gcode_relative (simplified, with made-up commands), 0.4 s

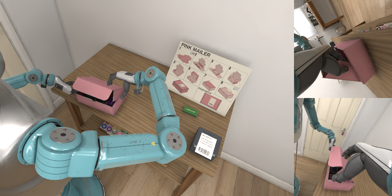R 443 -126 216, -25 36 -90, 24 92 30, 73, tips 15 3 125, 21 91 126, 4 91 125. L 458 125 97, 90 -25 -36, 33 92 19, 0, tips 15 -38 123, 21 -53 125, 5 -50 123. Base. Camera -12 -474 841, 60 25 -76, 47 -88 8

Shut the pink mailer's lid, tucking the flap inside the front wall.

T1 G91 G1 X-5.9 Y66.5 Z-11.1 A-5.5 B-5.0 C-20.1 S72.6
T2 M100 (index) 0.3 -0.9 1.1
